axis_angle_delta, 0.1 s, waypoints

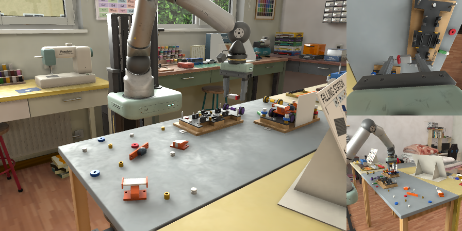R 518 139 129, 0 0 -100, -98 -18 0, 60. Camera 1189 -623 373, -77 56 -31, 58 81 0

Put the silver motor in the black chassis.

position: -0.7 -0.4 0.6; rotation: 0.01 -0.01 -1.00 13.0; gripper: 5.0
